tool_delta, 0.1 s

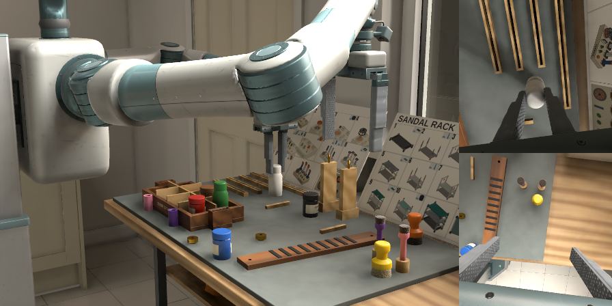R 227 229 1149, 0 100 0, 48 0 -88, 128. L 131 444 1787, 0 100 0, 85 0 52, 32. Base. Camera 541, 0 22 98, 100 1 0

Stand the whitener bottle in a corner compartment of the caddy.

R500500500 L513471471500500501494 B500500500
